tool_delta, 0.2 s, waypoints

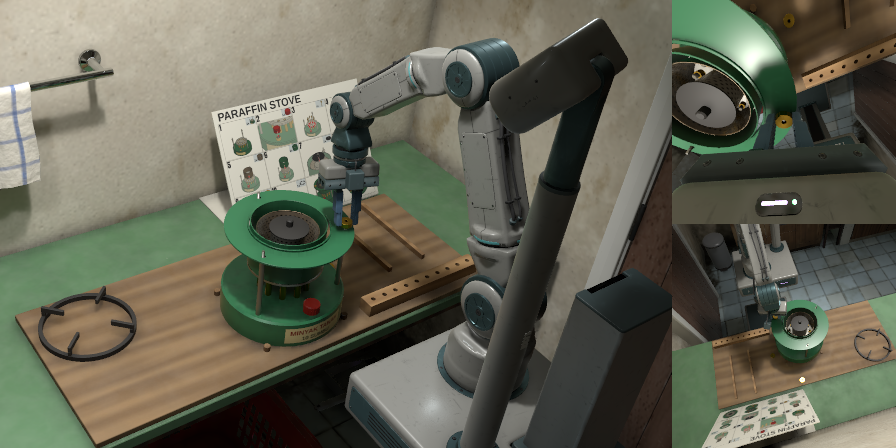R 140 1007 1434, 6 98 -20, 95 0 30, 24. Base. Camera 1253, 7 58 81, 99 -12 0

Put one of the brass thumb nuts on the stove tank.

R497503502508511553497 B500500500
